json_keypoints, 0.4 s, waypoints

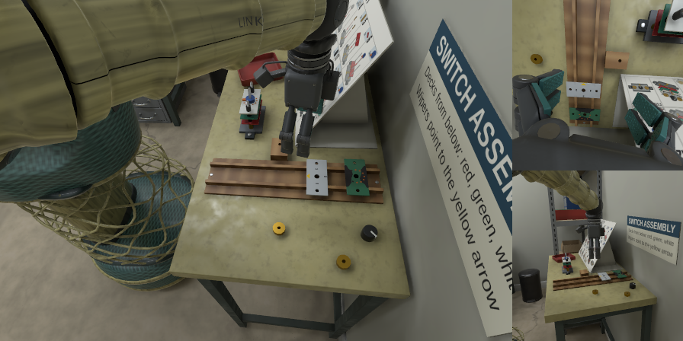R 672 -157 124, -1 0 -100, 26 96 0, 108. Camera 642 -550 521, -11 59 -80, 99 7 -8
{"arm": {"points": [673.3, -157.7, 243.9, 655.3, -219.0, 123.9, 689.0, -95.7, 123.9]}}

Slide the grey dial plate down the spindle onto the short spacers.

{"arm": {"points": [706.5, -193.4, 180.4, 702.5, -257.5, 60.6, 710.7, -129.9, 60.3]}}
